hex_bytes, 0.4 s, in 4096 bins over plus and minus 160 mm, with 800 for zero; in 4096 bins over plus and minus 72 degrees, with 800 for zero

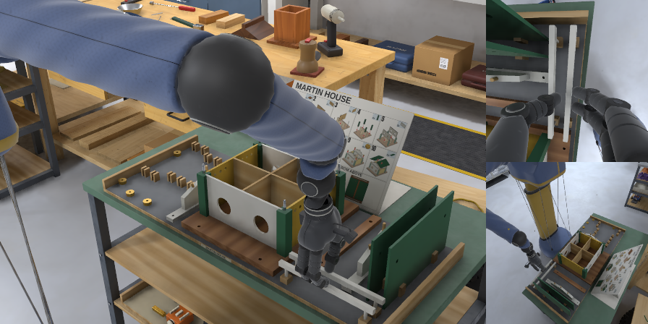R 155 866 1047, 11 99 12, -66 16 -73, 17, tips 0 -21 176, 15 19 178, -15 20 178. Base. Camera 968, -1 49 87, 100 3 0

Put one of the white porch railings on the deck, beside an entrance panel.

82A80F906800800800E23800800800800800800800800800800800800
